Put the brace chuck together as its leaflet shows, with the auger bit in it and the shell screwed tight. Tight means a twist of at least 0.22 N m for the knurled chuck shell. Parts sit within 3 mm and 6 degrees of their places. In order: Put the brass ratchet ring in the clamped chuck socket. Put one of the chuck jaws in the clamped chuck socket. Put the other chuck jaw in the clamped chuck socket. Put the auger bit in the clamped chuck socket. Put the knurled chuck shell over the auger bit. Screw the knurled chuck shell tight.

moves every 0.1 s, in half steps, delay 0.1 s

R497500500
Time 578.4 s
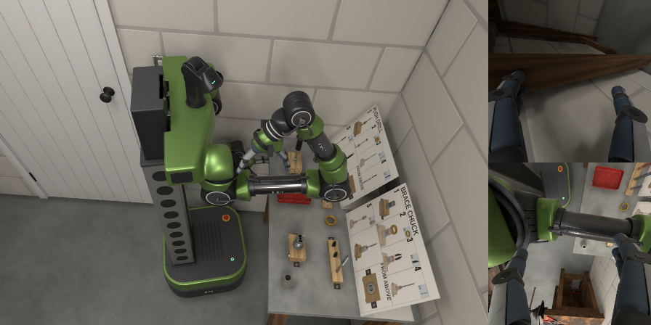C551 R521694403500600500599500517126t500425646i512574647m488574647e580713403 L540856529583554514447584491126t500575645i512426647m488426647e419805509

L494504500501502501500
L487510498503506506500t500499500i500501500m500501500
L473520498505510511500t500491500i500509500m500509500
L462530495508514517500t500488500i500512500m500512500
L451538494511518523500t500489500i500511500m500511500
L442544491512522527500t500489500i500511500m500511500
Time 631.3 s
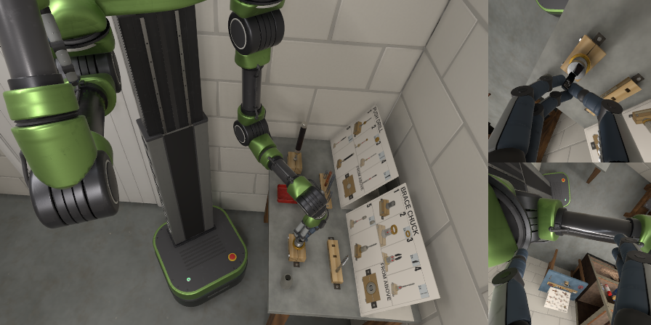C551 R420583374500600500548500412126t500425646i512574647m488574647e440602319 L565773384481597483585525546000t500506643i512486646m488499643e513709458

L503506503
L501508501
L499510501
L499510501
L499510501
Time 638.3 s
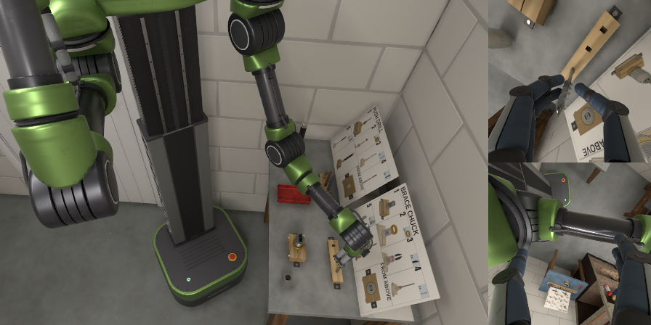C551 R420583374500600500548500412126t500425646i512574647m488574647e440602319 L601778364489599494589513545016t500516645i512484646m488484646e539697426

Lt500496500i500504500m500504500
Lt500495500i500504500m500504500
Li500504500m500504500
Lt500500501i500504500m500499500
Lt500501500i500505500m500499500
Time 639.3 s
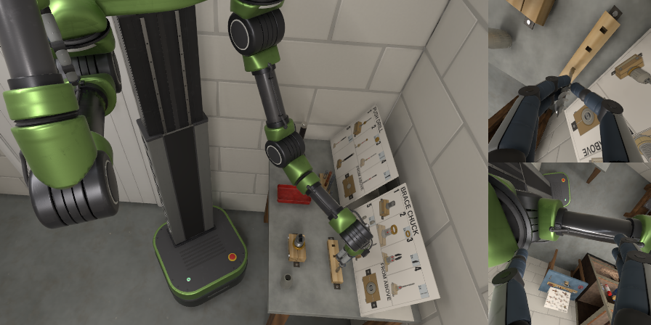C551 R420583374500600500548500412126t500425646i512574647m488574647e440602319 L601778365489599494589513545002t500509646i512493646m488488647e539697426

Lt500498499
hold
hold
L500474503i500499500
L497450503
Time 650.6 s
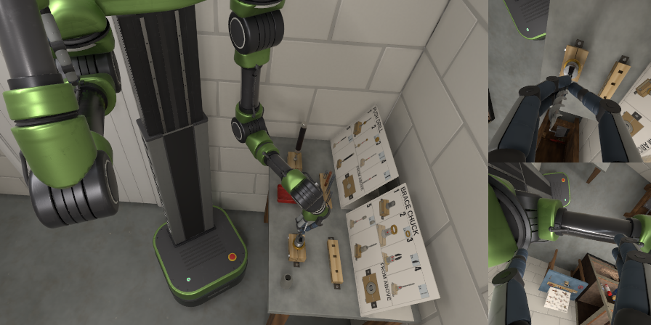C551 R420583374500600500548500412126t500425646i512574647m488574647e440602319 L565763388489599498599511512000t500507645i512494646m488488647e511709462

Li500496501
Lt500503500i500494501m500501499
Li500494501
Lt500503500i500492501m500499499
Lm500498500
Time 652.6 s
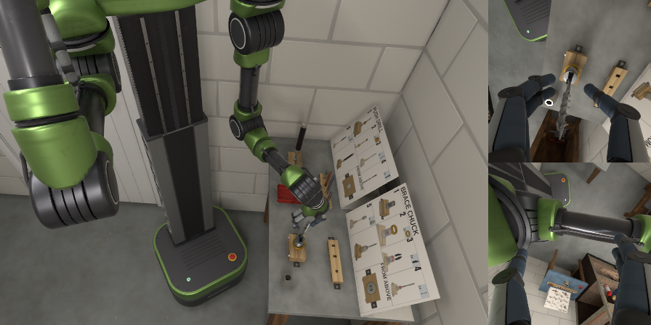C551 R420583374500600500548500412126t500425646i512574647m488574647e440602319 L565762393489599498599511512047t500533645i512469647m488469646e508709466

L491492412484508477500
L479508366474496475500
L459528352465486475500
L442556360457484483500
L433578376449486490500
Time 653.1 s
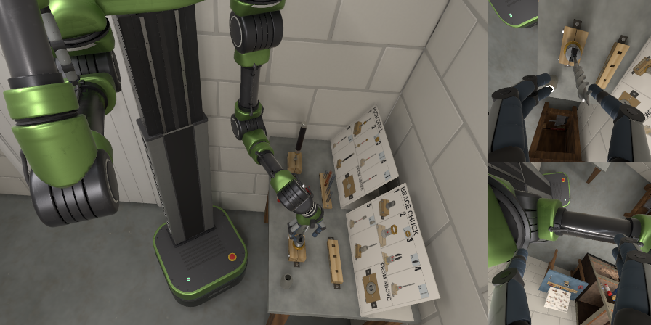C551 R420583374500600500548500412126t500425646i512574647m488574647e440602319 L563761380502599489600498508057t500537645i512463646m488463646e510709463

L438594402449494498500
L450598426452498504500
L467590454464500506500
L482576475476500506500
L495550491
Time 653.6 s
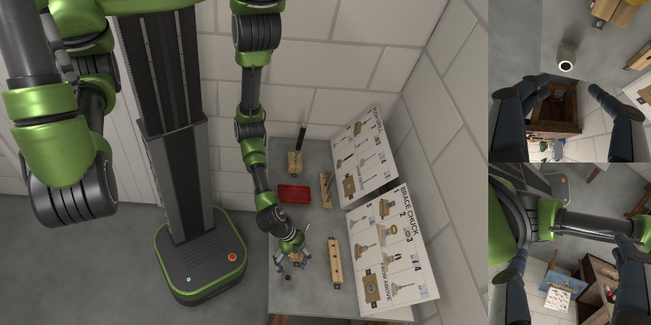C551 R420583374500600500548500412126t500425646i512574647m488574647e440602319 L551779356509590457599498516057t500537645i512463646m488463646e511709459

hold
hold
hold
hold
hold
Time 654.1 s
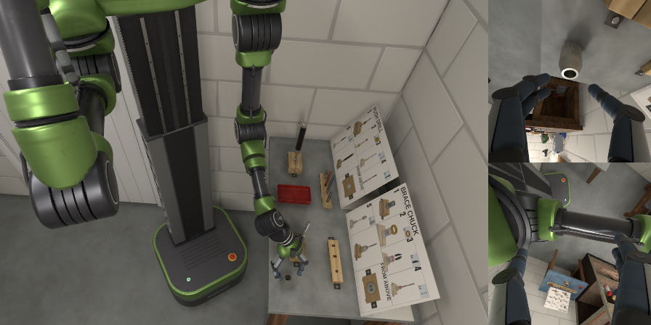C551 R420583374500600500548500412126t500425646i512574647m488574647e440602319 L550785354507588453599500516057t500537645i512463646m488463646e511709459

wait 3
L501498501
hold
hold
L500516503i500501500m500501500
L500534503
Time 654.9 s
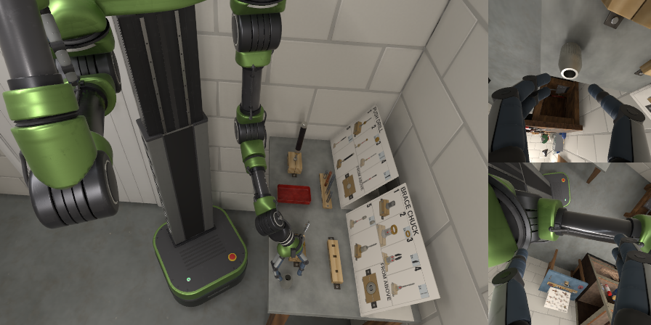C551 R420583374500600500548500412126t500425646i512574647m488574647e440602319 L550785354507588453599500516057t500537645i512463646m488463646e511709459

L500552503
L500562503
L500562503
L500556503
L500544503
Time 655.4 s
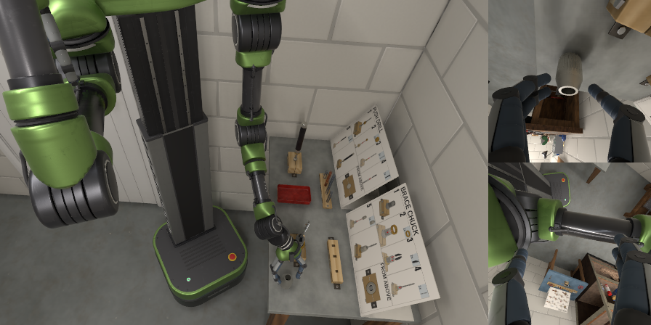C551 R420583374500600500548500412126t500425646i512574647m488574647e440602319 L550793354508588453599500516057t500537645i512464647m488464646e512708455

L500530503
L500518503
hold
hold
Lt500496500i500504500m500504500
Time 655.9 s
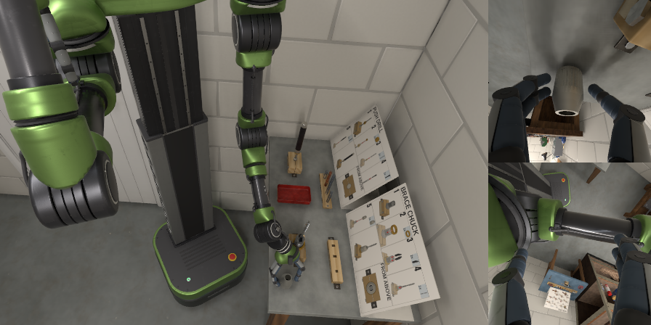C551 R420583374500600500548500412126t500425646i512574647m488574647e440602319 L550801355507588453599500516057t500537645i512464647m488464646e513708451

Lt500495500i500505500m500505500
Lt500495500i500505500
Lt500495500i500505500m500504500
Lt500495500i500505500m500504500
Lt500495500i500505500m500504500
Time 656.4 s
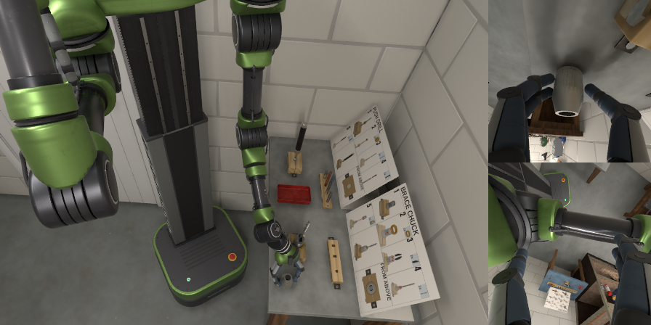C551 R420583374500600500548500412126t500425646i512574647m488574647e440602319 L550801355507588453599500516046t500532645i512469647m488469646e513708451

Lt500495500i500505500m500504500
Lt500495500i500500499m500504500
Lt500491497i500507498m500506499
Lt500481493i500515496m500514496
Lt500474489i500522493m500521493
hold
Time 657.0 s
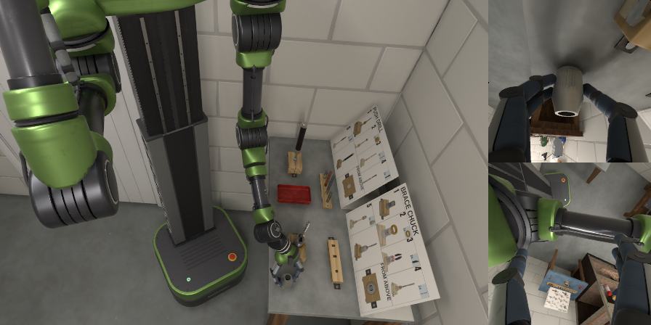C551 R420583374500600500548500412126t500425646i512574647m488574647e440602319 L550801355507588453599500516037t500526645i512473646m488472646e513708451

Li500523493m500521493
hold
hold
L500472503
L500450503500498500500
L497446503500476500500
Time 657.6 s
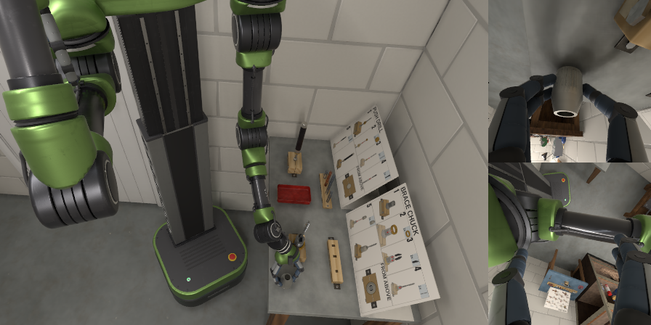C551 R420583374500600500548500412126t500425646i512574647m488574647e440602319 L550801354507588453599500516035t500525644i512473646m488472646e513708452

L493462507501452501500
L487480507501428501500
L486490508501416501500
L483494511500410500500
L481494512499406499500
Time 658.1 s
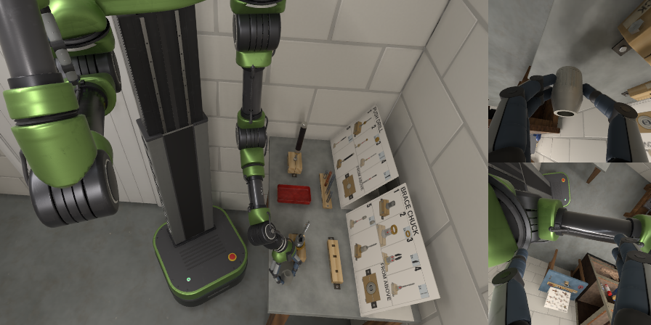C551 R420583374500600500548500412126t500425646i512574647m488574647e440602319 L549794356521588458589501546035t500525644i512473646m488472646e512708449

L480492516500406497500
L480490516501406499500
L480490519500406500500
L480488516499406501500
L481488518497406503500
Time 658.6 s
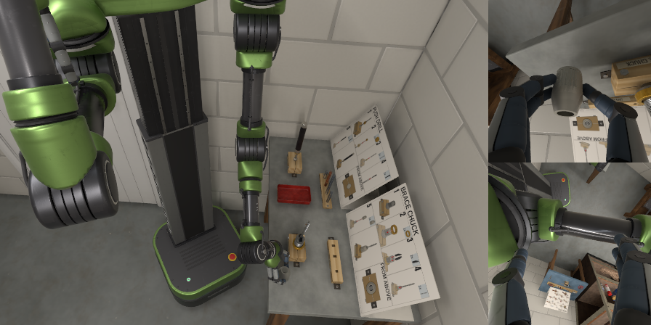C551 R420583374500600500548500412126t500425646i512574647m488574647e440602319 L546793358543588479542501591035t500525644i512473646m488472646e512704431

L483486516496406504500
L484484515494406503500
L484484512493406504500
L487482512491406503500
L488480511491406503500
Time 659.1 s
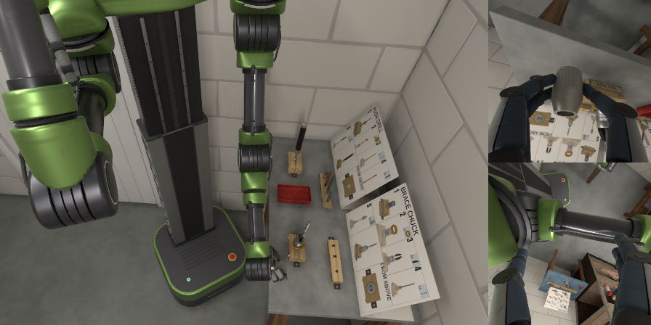C551 R420583374500600500548500412126t500425646i512574647m488574647e440602319 L542791362547588507478504597035t500525644i512473646m488472646e514696415

L490478510493406501500
L490476510496406501500
L493472510498406504500
L495468510501406504500
L498462510501406504500
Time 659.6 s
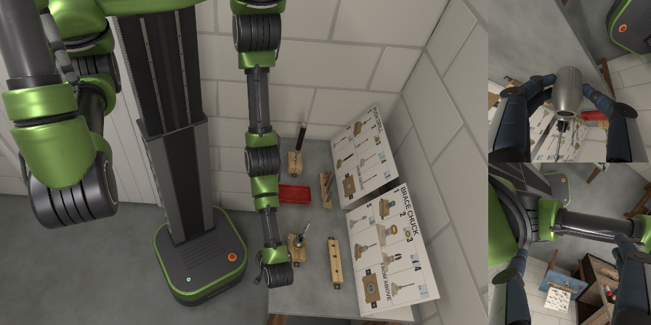C551 R420583374500600500548500412126t500425646i512574647m488574647e440602319 L540787364534589530423508564035t500525644i512473646m488472646e520693410

L498458510503406503500
L501454513504406504500
L502446514504406504500
L505436520504406507500
L509422524503406506500
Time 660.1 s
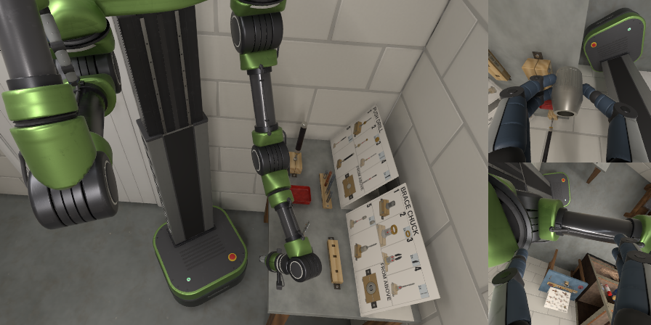C551 R420583374500600500548500412126t500425646i512574647m488574647e440602319 L539779366505589545400504503035t500525644i512473646m488472646e527695416

L516406532503406506500
L523394539501406504500
L533384546500406503500
L541378552499408501500
L556378557499408501500
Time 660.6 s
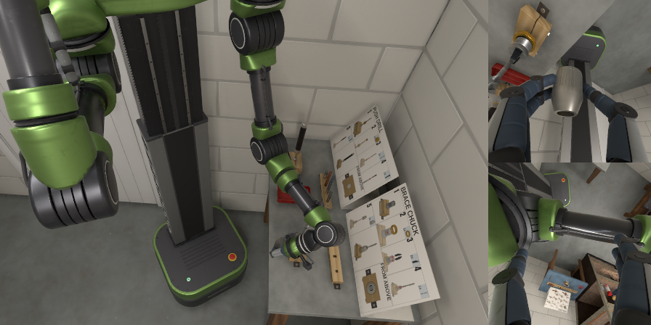C551 R420583374500600500548500412126t500425646i512574647m488574647e440602319 L542761371473588538419501441035t500525644i512473646m488472646e527703435

L570382560499408501500
L589400562500408500500t500477492m500522493
L599426561501414499500
L589470551504430499500
L565510537504450499500
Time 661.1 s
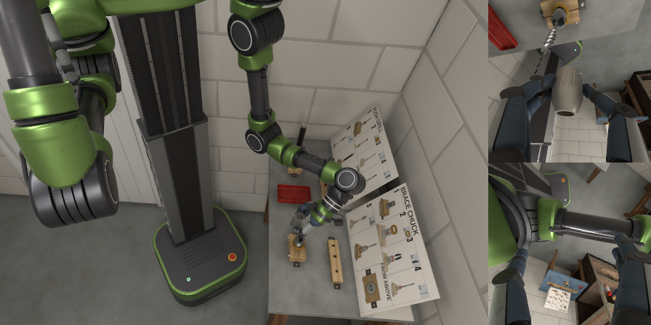C551 R420583374500600500548500412126t500425646i512574647m488574647e440602319 L554740381456589516465500406035t500525644i512473646m488472646e524707450

L536546521503472497500
L515568510
L501582504
L497584503
L497586503
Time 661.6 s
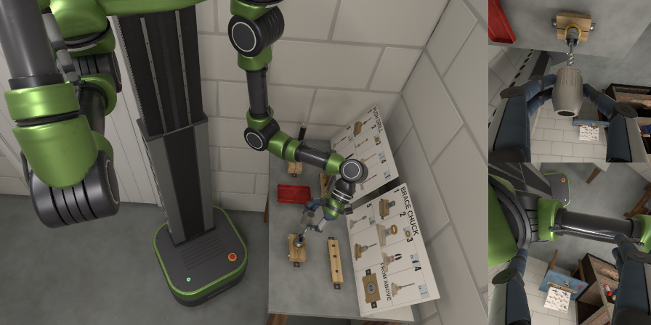C551 R420583374500600500548500412126t500425646i512574647m488574647e440602319 L565747387454589505493502400035t500525645i512473646m488473646e522708453

L499584501
L500576503
L500564503
L500548503
L497538503
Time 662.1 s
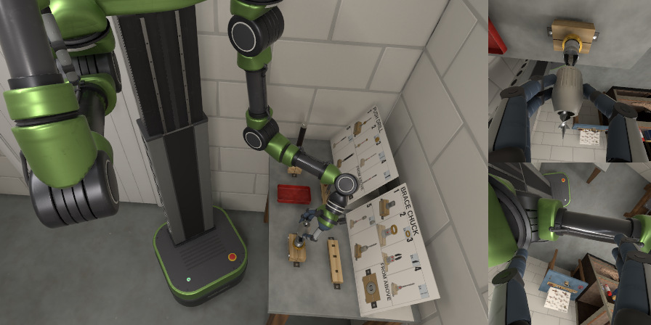C551 R420583374500600500548500412126t500425646i512574647m488574647e440602319 L564764387454589505493502400035t500525645i512473646m488473646e522708454

L499522501
hold
hold
hold
hold
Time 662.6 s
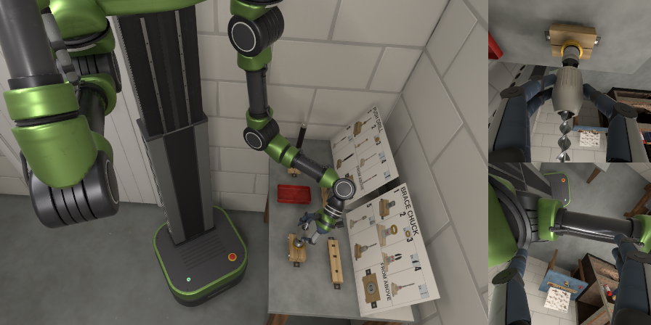C551 R420583374500600500548500412126t500425646i512574647m488574647e440602319 L564769387455589505493502400035t500525645i512473646m488473646e522708453

hold
hold
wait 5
L499500501
L499502501500500497500
L499504501
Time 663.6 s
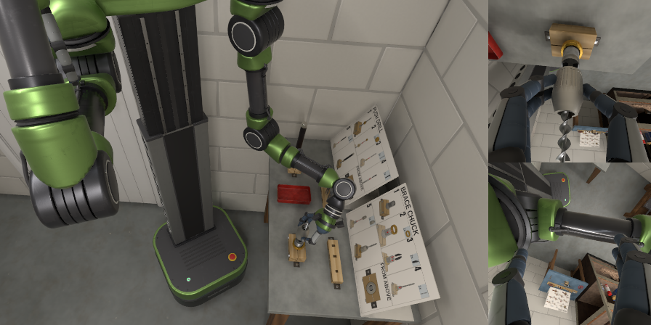C551 R420583374500600500548500412126t500425646i512574647m488574647e440602319 L564769387455589505493502400035t500525645i512473646m488473646e522708453

L499508501
L500510503
L500510503
L500510503
L499510501
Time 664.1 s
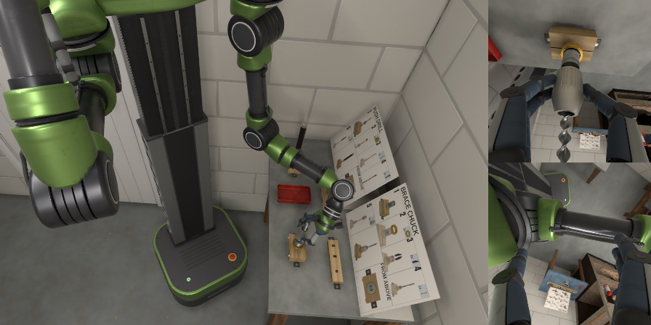C551 R420583374500600500548500412126t500425646i512574647m488574647e440602319 L564771387456590505493502400035t500525645i512473646m488473646e522708453

L499512501
L499512501
L499512501
L499510501
L499510501
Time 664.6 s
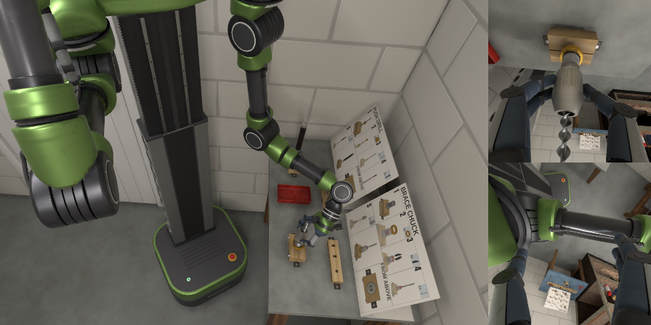C551 R420583374500600500548500412126t500425646i512574647m488574647e440602319 L564774387456590505493502400035t500525645i512473646m488473646e522708453

L500510503
L500512503
L501512501
L499512501
L499510501
